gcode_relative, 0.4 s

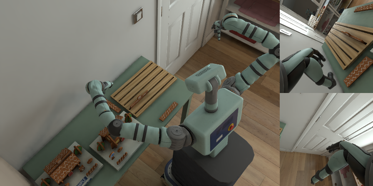R 379 -411 395, 0 0 -100, 87 -50 0, 81, tips 13 -10 103, 18 89 104, 3 90 105. L 648 259 176, 21 0 -98, -14 99 -3, 25, tips 13 -13 91, 13 -66 92, 5 -36 62. Base. Camera -268 744 1647, 43 -35 -83, -67 -74 -4

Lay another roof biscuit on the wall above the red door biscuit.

T1 G91 G1 X0.0 Y0.1 Z0.0
T2 G91 G1 X0.8 Y2.5 Z-64.5 A0.0 B0.0 C-0.5 S25.5
